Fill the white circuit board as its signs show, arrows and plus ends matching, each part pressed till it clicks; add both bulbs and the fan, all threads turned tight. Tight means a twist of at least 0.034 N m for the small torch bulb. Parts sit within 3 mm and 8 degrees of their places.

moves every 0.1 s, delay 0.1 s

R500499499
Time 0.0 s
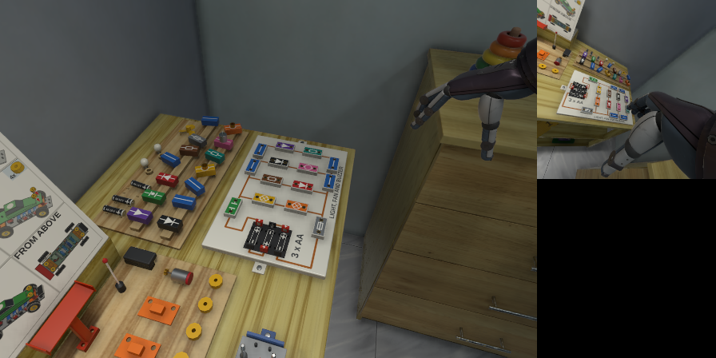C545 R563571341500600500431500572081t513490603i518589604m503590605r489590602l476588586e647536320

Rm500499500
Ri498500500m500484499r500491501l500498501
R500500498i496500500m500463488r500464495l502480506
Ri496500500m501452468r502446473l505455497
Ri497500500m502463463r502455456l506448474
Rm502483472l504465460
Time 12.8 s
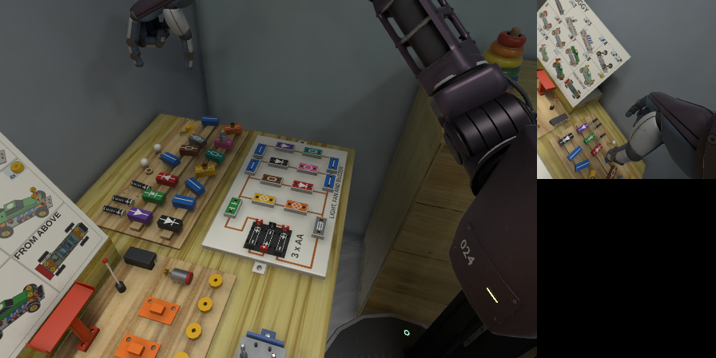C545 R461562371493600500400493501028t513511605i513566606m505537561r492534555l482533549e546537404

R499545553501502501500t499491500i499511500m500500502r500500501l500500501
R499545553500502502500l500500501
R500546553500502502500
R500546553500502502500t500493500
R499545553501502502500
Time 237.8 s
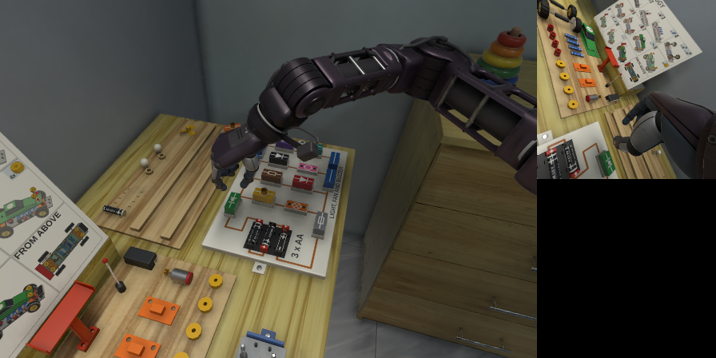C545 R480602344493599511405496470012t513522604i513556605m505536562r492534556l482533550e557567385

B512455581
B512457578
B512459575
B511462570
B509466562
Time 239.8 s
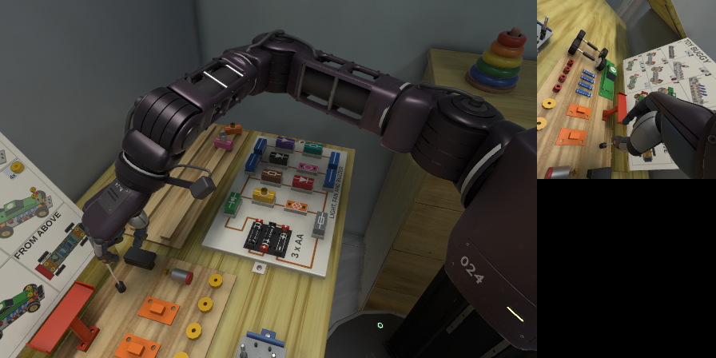C545 R453603317487599507430496429012t513522604i513556605m505536562r492534556l482533550e506567390

R548501534503491504500
R536508542503490504500
R513517547504489504500
R481523543504489504500
R458526535504490504500
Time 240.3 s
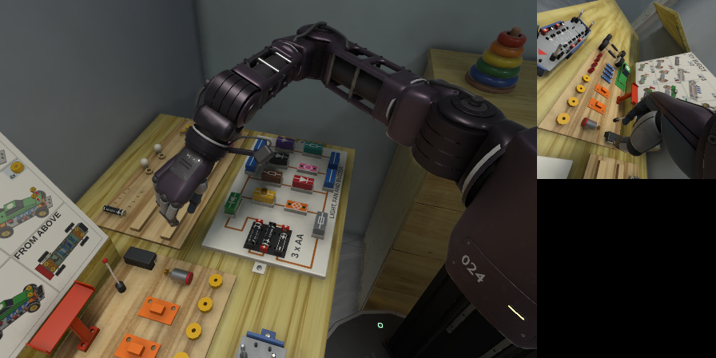C545 R464608338478597510444496417012t513522604i513556605m505536562r492534556l482533550e525570406

R447527531504490505500
R446527529504490506500
R446526530504490506500
R446526530504490505500
R447526529505490505500e469508474
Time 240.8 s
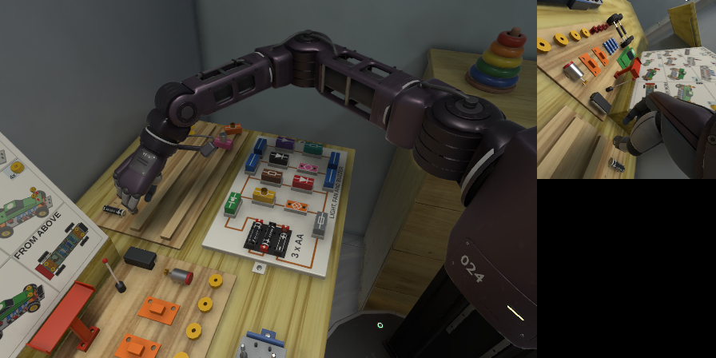C545 R436622355468594511460497408012t513522604i513556605m505536562r492534556l482533550e516573399

R451527526504490506500
R464525518503493505500
R481523509502496503500
R493513503
R499504500
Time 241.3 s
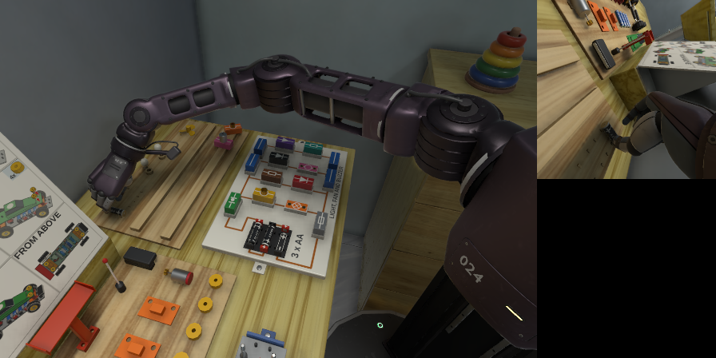C545 R420634364461591512470499405012t513522604i513556605m505536562r492534556l482533550e505579388

hold
hold
hold
R500503500
R500507500
R500509499
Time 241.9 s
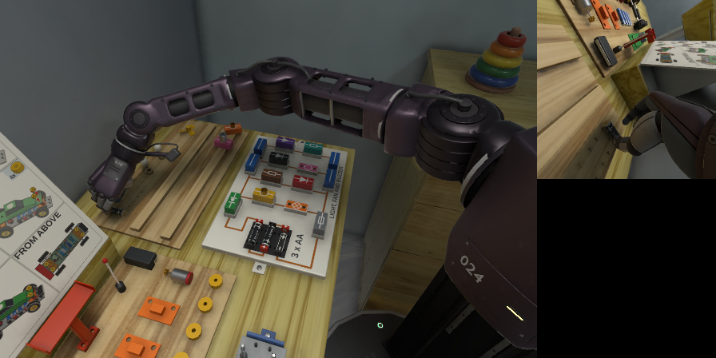C545 R419636364461591512470500405012t513522604i513556605m505536562r492534556l482533550e505580388

R501508499t500504500i500496500
R501507500
R501505499i500496500
R501502499t499503500i500496500
Rt499503500i500496500
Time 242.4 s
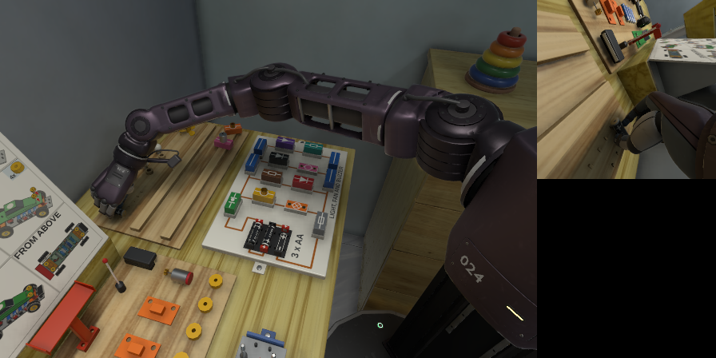C545 R419639364461591512470499405007t513526604i513553605m505536562r492534556l482533550e505581387

Ri501495500
Rt500498500i501495500
Rt501503499i501496498
Rt501508498i501492497m500500498r500500498l500500498
Rt502514496i502490496m500500497
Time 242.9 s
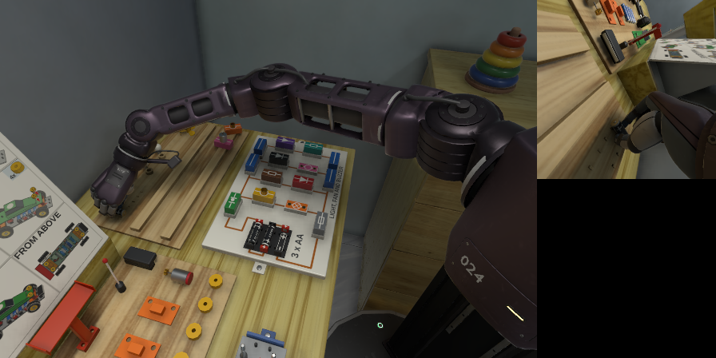C545 R419639364461591512470499405005t512526604i513549605m505536562r492534556l482533550e505581387

Rt501512496r500500497
Rt501510497i501491497m500500497l500500498
Rt501508498i501492497m500500497r500500498
Rt501506499i501493498r500500498l501500498
R501498499t501504499i501496499m500500497r500500498l500500498
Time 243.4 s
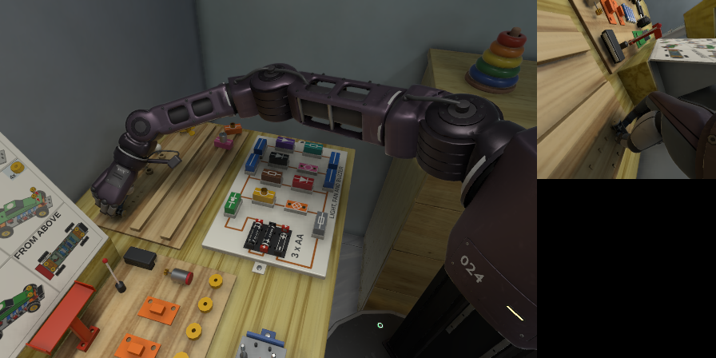C545 R419639364461591512470499405003t513527604i513549605m505536558r492534552l482533547e505581387

R502490499r500500498
R505481498m500501499r500501498l500501499
R520471493t500505499
R538466487500499500500
R552465482
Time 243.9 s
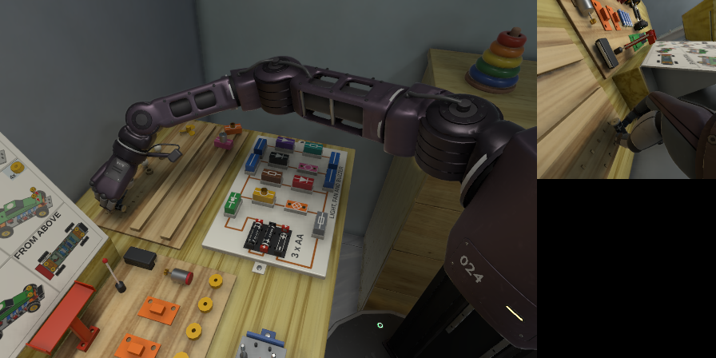C545 R424631362461591512470500405004t513527604i514550605m505537556r492534550l482534545e511575395

R555468480500499500500t501507498i501494498r499501500
R548474482500499500500t501508498i501492498m500500499r499501499l500500499
R535481487t501509497i501491497m500500498
R518490493t501510497i501490497r500501498
Rt501511496i501489496m500500498l500501499
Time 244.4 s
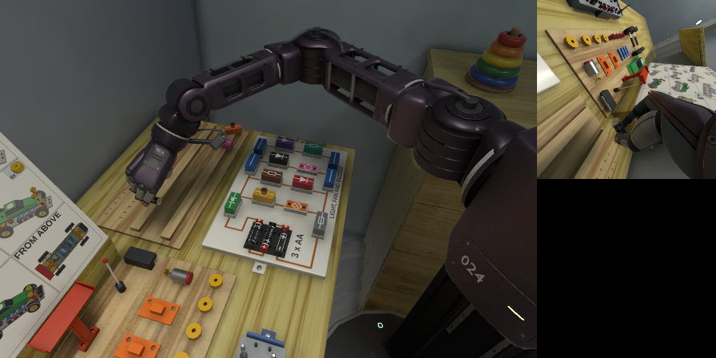C545 R447618354460591512472500404004t513527604i514550605m505537555r491535549l482534544e525571405

Rt501507498i501493498
Rt501504499i501496499
Rm500500501r500500501l500499501 B499501499
Rm500500502 B494507489
Rt500505499i500495498r500499502 B484519472
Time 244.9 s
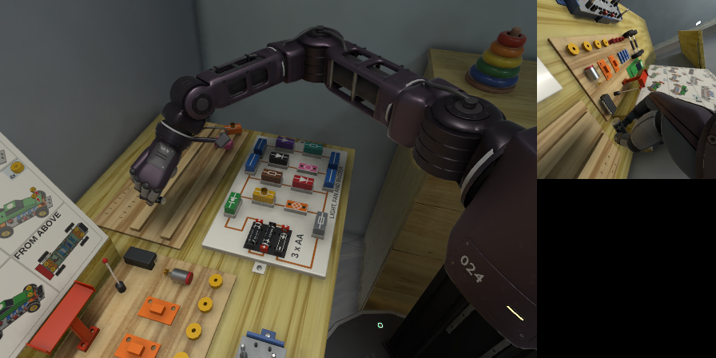C545 R447618354461591511471500404004t513527604i514550606m505537554r492536548l482535544e527571406

B475531455
B470537448
B471535451
B478526463
B490512482
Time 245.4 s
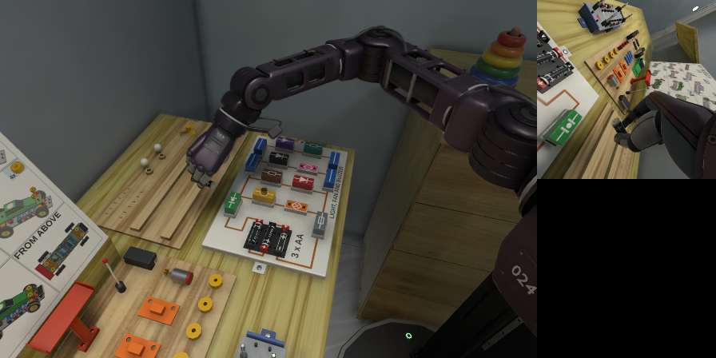C545 R475617366463591518457500410004t513527604i513550605m506537555r492535550l482534544e562571405

hold
hold
hold
hold
hold
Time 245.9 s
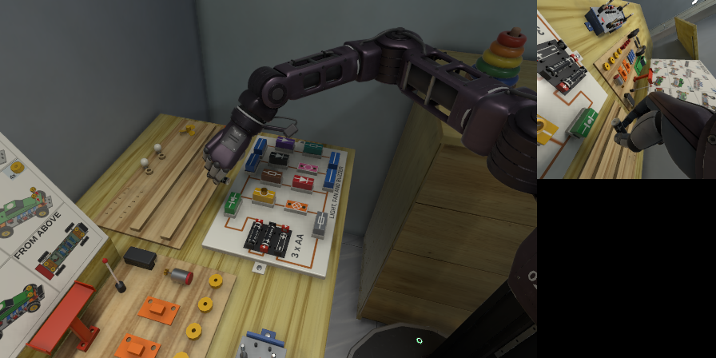C545 R477618368463591518455500411004t513527604i513550605m506537555r492535550l482534544e563571405

hold
hold
R503507487500492500500
R507515473500484501500
R510524460500476501500
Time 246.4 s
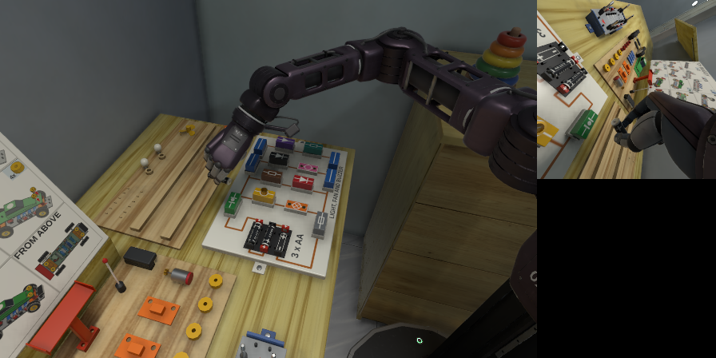C545 R478620365462591515462500408004t513527604i513550605m506537555r492535550l482534544e561572405

R511528455500473501500
R510528461500476500500
R507524475500484500500t500507498m500500501l501500501
R504514488500492500500t500505498i501496499l501500500
hold
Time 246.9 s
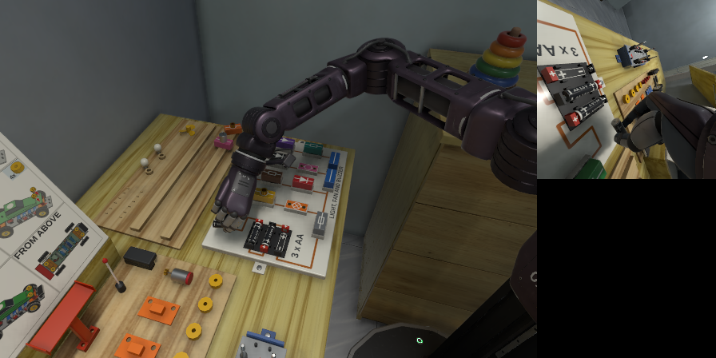C545 R482633347458591501498500400004t513527604i513550605m506537555r492535550l482534545e554575401

hold
Rl500500501
hold
hold
R500499500
hold
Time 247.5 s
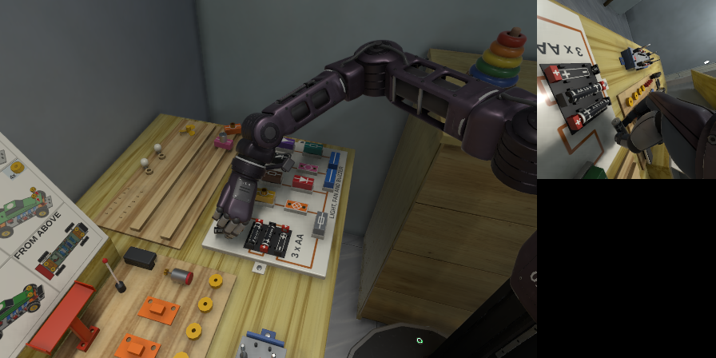C545 R482633347458591500498500400004t513527604i514550605m506537556r492535550l482534546e554575401

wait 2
R500504499
R500508500500500501500
R500509500
R500507500
R500506499
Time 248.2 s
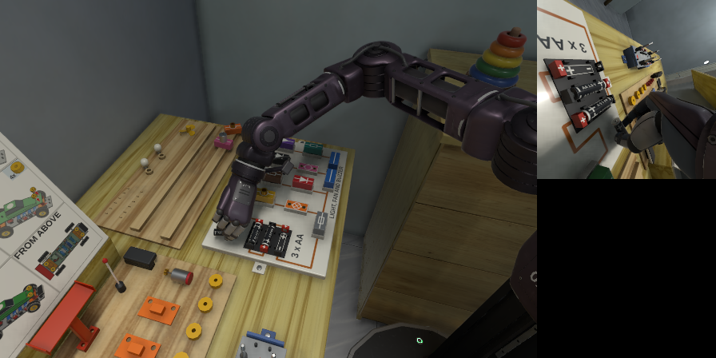C545 R481636347457590500499499400004t513527604i514550605m506537556r492535550l482534546e553576401

R500504499
R501502499
hold
hold
hold
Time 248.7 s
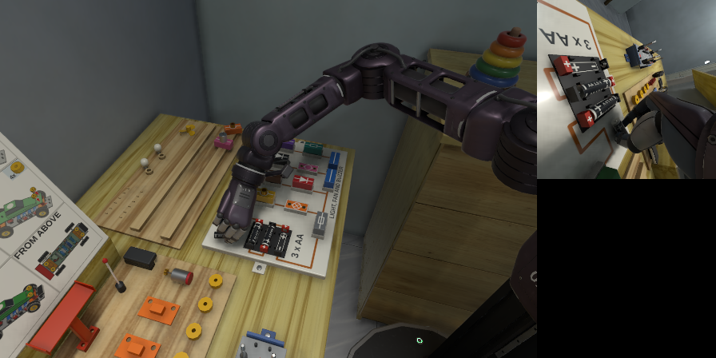C545 R481638347457590500498499400004t513527604i514550605m506537556r492535550l482534546e553577400

Rt500502499i500497499
Rt500499500i500499500
Rt500498500i500502500
Rt500496500i500505500
Ri500504500
Rt500498500i499504500m500500501r500500501l500500501
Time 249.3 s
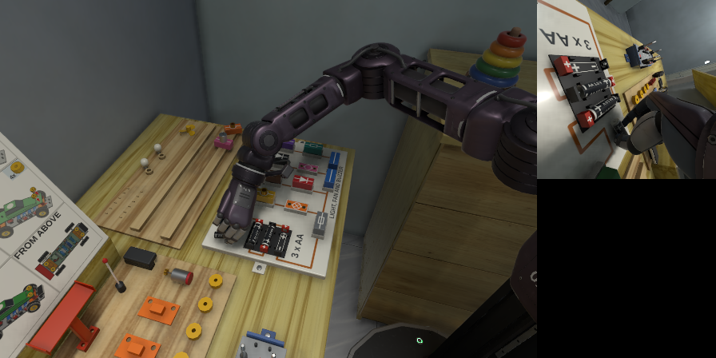C545 R481638347457590500498499400010t513524604i514554605m506537556r492535550l482534546e553577400

Rm500499503r500500502l500499502
Ri499502500m500499503r500500503
R500495499t500499501m500499504l501499502
R500487499l501499502
R499479496498504499500r500500502l500500501
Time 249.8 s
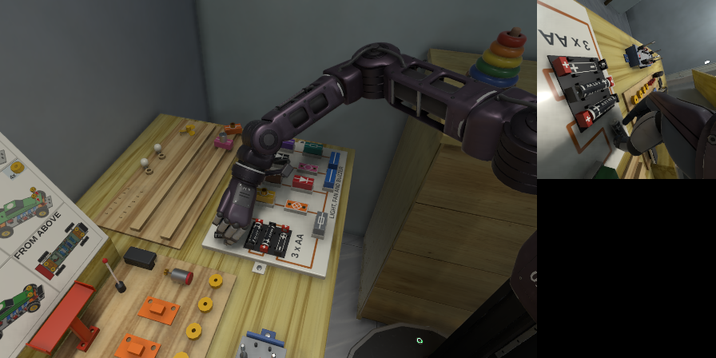C545 R481635347457590500499499400012t512522604i513557606m506536560r492535553l482533548e553576401

R496474491495512497500m500500502l500500501
R492474485491519496500l500500501
R488478479489524495500r500499501
R486482475488527495500
R485485474488527494500
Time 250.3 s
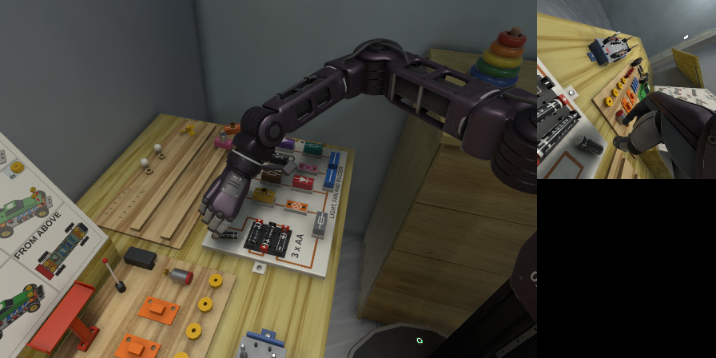C545 R477624340464593500465486407012t512522605i513557606m506536562r492534555l482532550e552574400

R486486473487527494500e485498491
R485486473487528494500e483497489
R485485473487528495500
R485485474487528495500
R485486474487529494500
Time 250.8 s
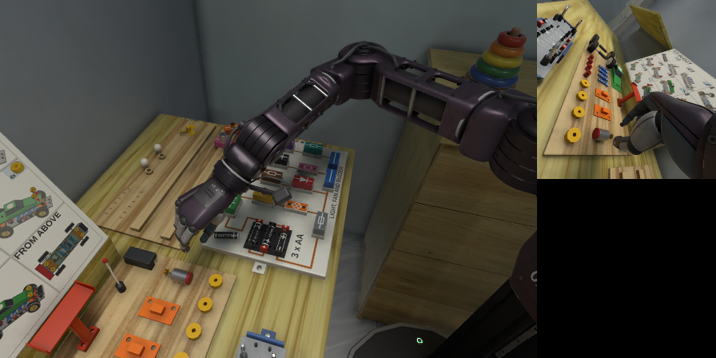C545 R469617326472596494425474439012t512522605i513557606m506536562r492534555l482532550e542574393

R485486474487528494500
R485486473487528495500
R486486474487528495500
R486486476488527495500
R487487478489524495500
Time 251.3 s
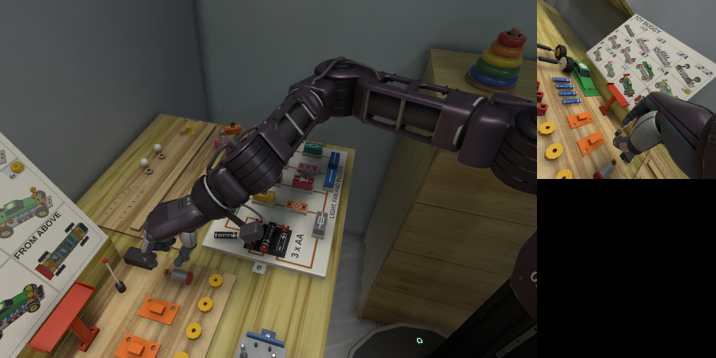C545 R461610313476596484404474489012t512522605i513557606m506536562r492534555l482532550e530577381

R492491483492517497500
R497495491496509499500e493498490
Re498495498
hold
hold
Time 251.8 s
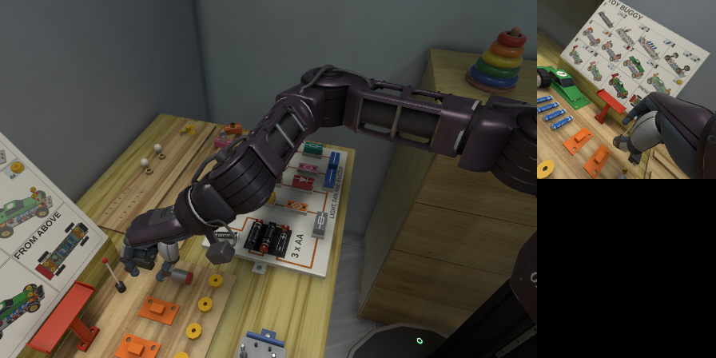C545 R458608309476595481403477506012t512522605i513557606m506536562r492534555l482532550e525576375

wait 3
R502500500
hold
hold
R501500499
hold
hold
B500504495
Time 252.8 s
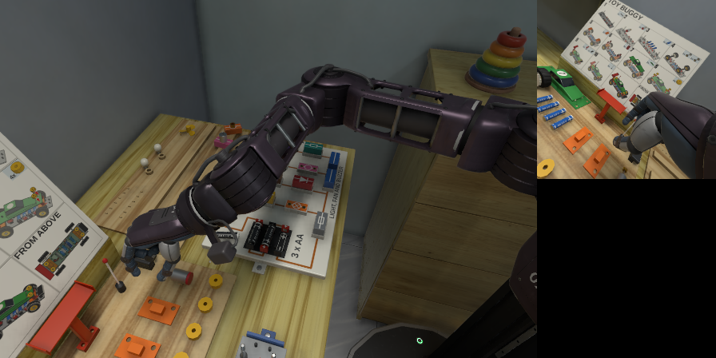C545 R458608309476595481403477506012t512522605i513557606m506536562r492534555l482532550e525576375

R501499499 B500511485
B500519473
B501527463
B501534452
B502541444
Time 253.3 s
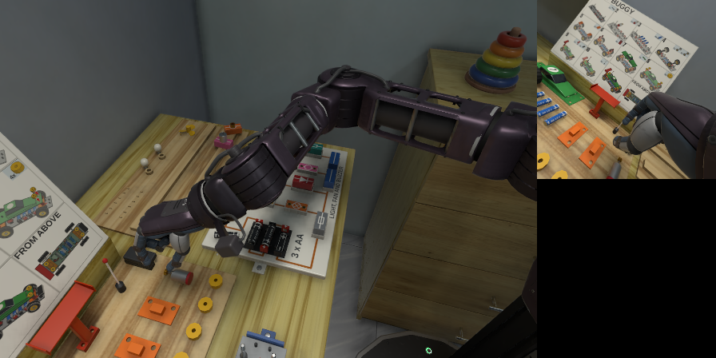C545 R463608315474595484404477516012t512522605i513557606m506536562r492534555l482532550e536576373

B502546435
B502551430
B503555423
B503557421
B504558418
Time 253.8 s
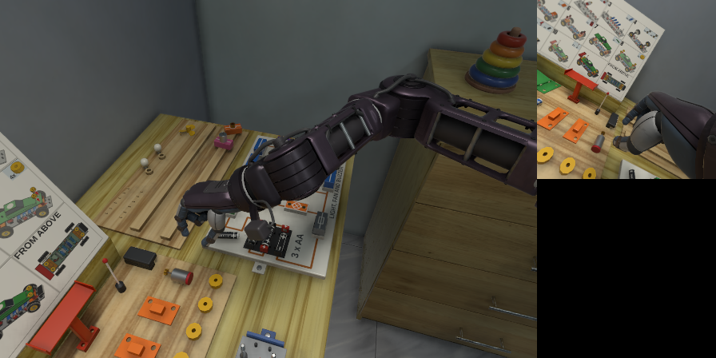C545 R476608327471595491412477540012t512522605i513557606m506536562r492534555l482532550e562576365

B504559418
B504559418
B503556422
B503553425
B503550430
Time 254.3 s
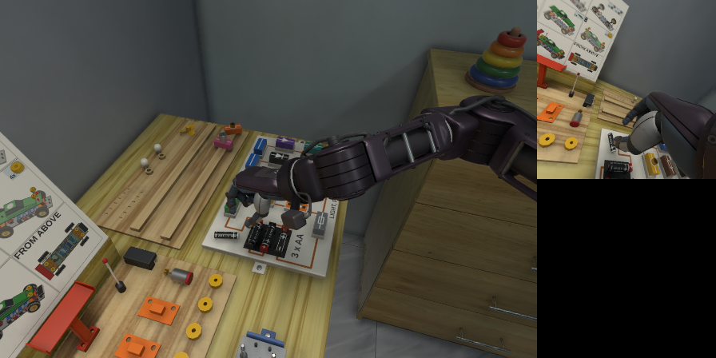C545 R493608336469595499427477564012t512522605i513557606m506536562r492534555l482532550e587576348

B502545438
B501539446
B501532456
B500525465
B500516477
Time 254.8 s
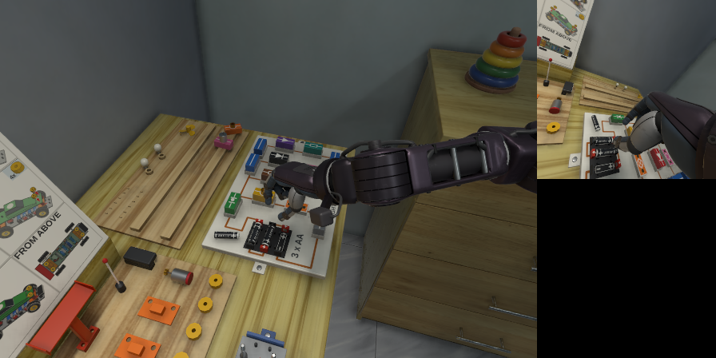C545 R505608340470595505440477577012t512522605i513557606m506536562r492534555l482532550e600576334

B500508488
hold
hold
hold
hold
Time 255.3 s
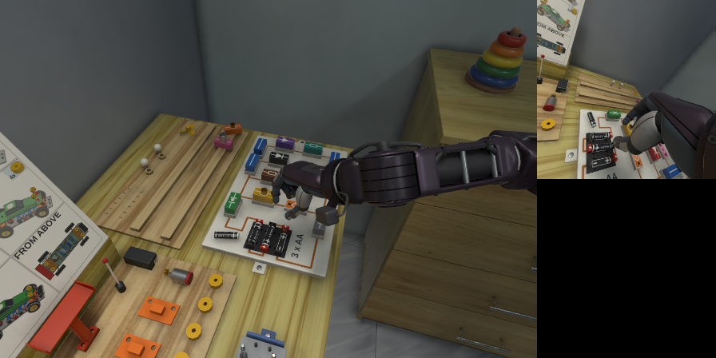C545 R507608340470595506442477578012t512522605i513557606m506536562r492534555l482532550e601576332

R498500499500501500500
R489507502497508502500
R478516506493516503500
R467523508490523505500
R461526510488527506500
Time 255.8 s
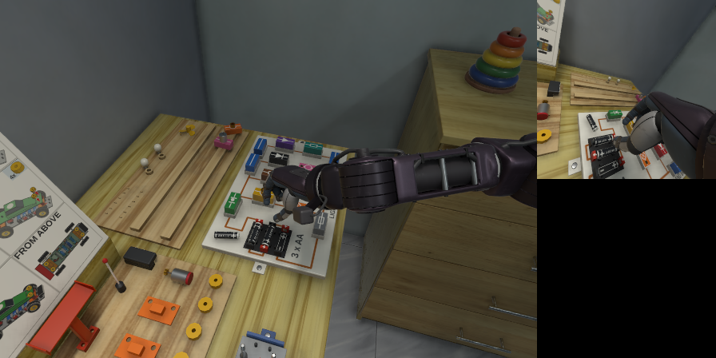C545 R499613343467594503459482589012t512522605i513557606m506536562r492534555l482532550e591580330

R460529510487529506500
R462530510488528506500
R472528507491523505500
R483525504494516504500e472510481
R493515501497509502500e487504490
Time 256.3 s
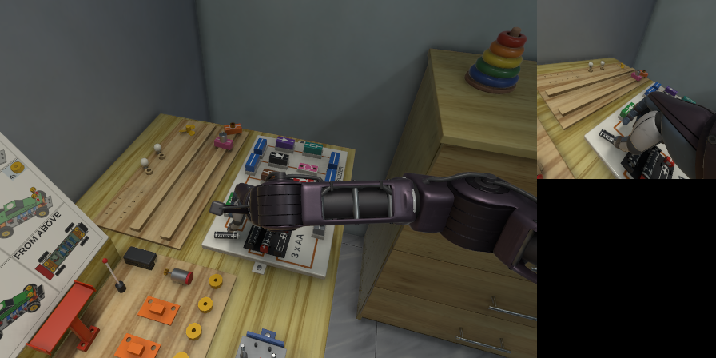C545 R482628347460592501501499600012t512522605i513557606m506536562r492534555l482532550e568588318

R498505500
hold
hold
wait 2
R501504499
R501508499501499500500
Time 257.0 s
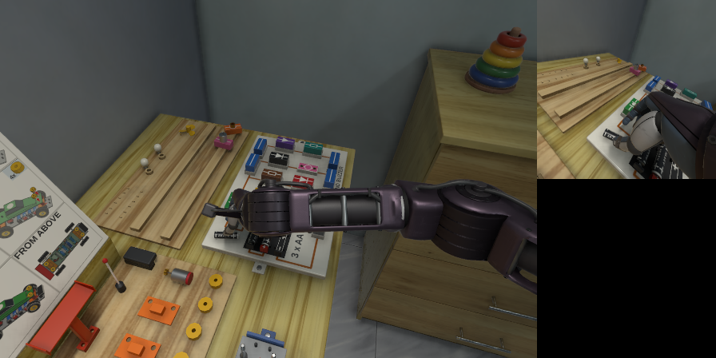C545 R482630348459591501503500600012t512522605i513557606m506536562r492534555l482532550e567588317

R500511499
R500510499
R500510498
R500510498t500506500i500494500
R500508499
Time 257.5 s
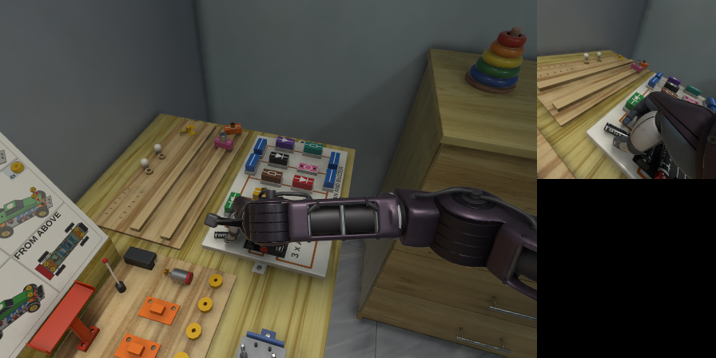C545 R482636348459591502503500600011t512523605i512556606m506536562r492534555l482532550e567591316

R500505499t500506500i501494500
Rt500506500i501493500
Rt500501499i500497499
Rt501505498i501493498m500500499
Rt501510496i502489496m500500498r500500498l500501498
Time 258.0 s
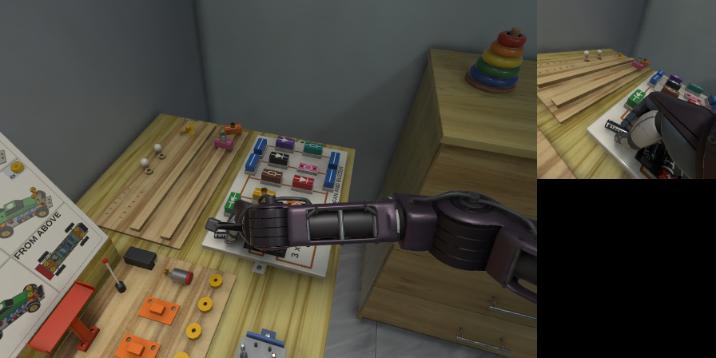C545 R482638348459591502503499600004t513527605i513550606m506536562r492534555l482532550e567592316

R500499499t501513496i502488496m500500497l501500498
R501492499r500500497l501501498
R501484499500498500500m500500497l501501498
R506481499502490499500r500500498l501500498
R511482499503481497500m500500497r500500498l500500498
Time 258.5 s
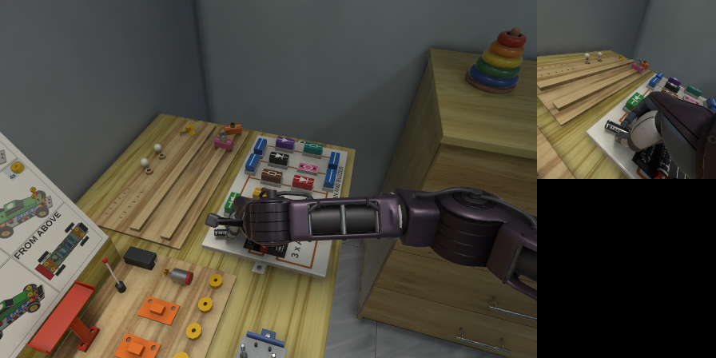C545 R482633347460592500497499600002t512528604i513550606m506536558r492534552l483534547e569590318

R516487499504475496500e530490520
R519491498505472495500m500500497r500500498l500500498e533491519
R520495498505471495500e534492517
R521496498505471495500m500500498r500500498l500501498e532492515
R521496499505471496500
